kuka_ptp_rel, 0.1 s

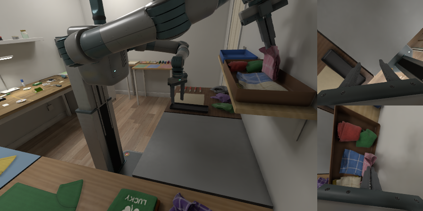R joints 102 13 -75 63 -106 93 -45, 823 -76 1286, 43 2 -90, 90 4 43, 3. L joints 76 42 -96 132 -109 86 50, 430 171 922, 0 0 -100, -65 -76 0, 70. Torso joints 793. Camera 591 -769 1377, -27 85 -46, 96 28 -5

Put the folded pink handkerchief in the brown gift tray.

R: PTP_REL {A1 -0.66, A2 0.62, A3 -0.09, A4 1.63, A5 0.33, A6 0.34, A7 0.95}
R: GRIP(2.3)
